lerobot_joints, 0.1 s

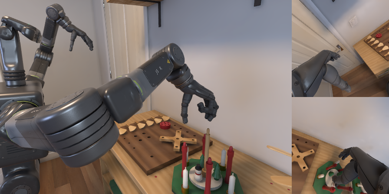R joints 133 68 -110 96 79 -78 46, 521 -418 211, 0 0 -100, 95 -32 0, 67, tips 15 6 125, 24 88 126, 6 87 125, -10 40 66, -21 38 59. L joints 153 57 -81 95 105 -115 42, 329 304 452, 0 0 -100, -100 0 0, 96, tips 15 12 123, 21 -106 124, 4 -106 125, -13 -107 122, -28 -104 102. Torso joints 248. Base. Camera 113 -785 437, 49 83 -27, 86 -52 -4
{"right_j1.pos": 132.5, "right_j2.pos": 67.7, "right_j3.pos": -109.7, "right_j4.pos": 96.2, "right_j5.pos": 78.9, "right_j6.pos": -77.8, "right_j7.pos": 46.1, "right_grip.pos": 70, "right_thumb_x.pos": 14.7, "right_thumb_y.pos": 5.5, "right_thumb_z.pos": 124.6, "right_index_x.pos": 23.8, "right_index_y.pos": 87.5, "right_index_z.pos": 125.9, "right_middle_x.pos": 6.2, "right_middle_y.pos": 87.3, "right_middle_z.pos": 125.5, "right_ring_x.pos": -10.0, "right_ring_y.pos": 40.3, "right_ring_z.pos": 66.2, "right_little_x.pos": -21.3, "right_little_y.pos": 38.5, "right_little_z.pos": 59.1, "left_j1.pos": 152.5, "left_j2.pos": 57.0, "left_j3.pos": -80.9, "left_j4.pos": 94.8, "left_j5.pos": 104.9, "left_j6.pos": -115.2, "left_j7.pos": 42.2, "left_grip.pos": 100, "left_thumb_x.pos": 15.0, "left_thumb_y.pos": 12.0, "left_thumb_z.pos": 123.1, "left_index_x.pos": 21.1, "left_index_y.pos": -105.7, "left_index_z.pos": 124.2, "left_middle_x.pos": 4.0, "left_middle_y.pos": -106.2, "left_middle_z.pos": 125.3, "left_ring_x.pos": -12.5, "left_ring_y.pos": -106.9, "left_ring_z.pos": 121.5, "left_little_x.pos": -28.1, "left_little_y.pos": -104.4, "left_little_z.pos": 102.2, "t1.pos": 248.1, "forward.pos": 0.0, "left.pos": 0.0, "turn_left.pos": 0.0}

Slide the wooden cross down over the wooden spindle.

{"right_j1.pos": 127.2, "right_j2.pos": 65.6, "right_j3.pos": -109.9, "right_j4.pos": 99.3, "right_j5.pos": 77.3, "right_j6.pos": -72.0, "right_j7.pos": 48.4, "right_grip.pos": 70, "right_thumb_x.pos": 14.9, "right_thumb_y.pos": 5.4, "right_thumb_z.pos": 124.6, "right_index_x.pos": 23.7, "right_index_y.pos": 87.7, "right_index_z.pos": 125.9, "right_middle_x.pos": 6.1, "right_middle_y.pos": 87.5, "right_middle_z.pos": 125.5, "right_ring_x.pos": -10.1, "right_ring_y.pos": 40.4, "right_ring_z.pos": 66.2, "right_little_x.pos": -21.1, "right_little_y.pos": 38.5, "right_little_z.pos": 59.1, "left_j1.pos": 152.5, "left_j2.pos": 57.0, "left_j3.pos": -80.9, "left_j4.pos": 94.8, "left_j5.pos": 104.9, "left_j6.pos": -115.2, "left_j7.pos": 42.2, "left_grip.pos": 100, "left_thumb_x.pos": 15.0, "left_thumb_y.pos": 12.0, "left_thumb_z.pos": 123.1, "left_index_x.pos": 21.1, "left_index_y.pos": -105.6, "left_index_z.pos": 124.2, "left_middle_x.pos": 4.0, "left_middle_y.pos": -106.2, "left_middle_z.pos": 125.3, "left_ring_x.pos": -12.5, "left_ring_y.pos": -106.9, "left_ring_z.pos": 121.5, "left_little_x.pos": -28.1, "left_little_y.pos": -104.4, "left_little_z.pos": 102.2, "t1.pos": 248.1, "forward.pos": 0.0, "left.pos": 0.0, "turn_left.pos": 0.0}
